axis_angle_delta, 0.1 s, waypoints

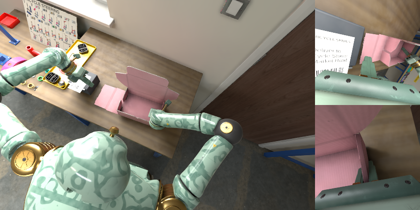R 509 -115 803, 48 -1 -88, -1 -100 1, 8. L 509 299 880, -2 -55 -84, -2 -84 55, 0. Base. Camera 208 -102 1641, 38 2 -93, 30 -95 10

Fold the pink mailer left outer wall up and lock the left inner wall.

right position: 0.2 -0.3 -0.3; rotation: 0.97 -0.26 0.00 5.6; gripper: 0.0
left position: 0.0 0.0 0.1; rotation: -0.60 -0.80 -0.03 0.4
base: 0.0 0.0 0.0
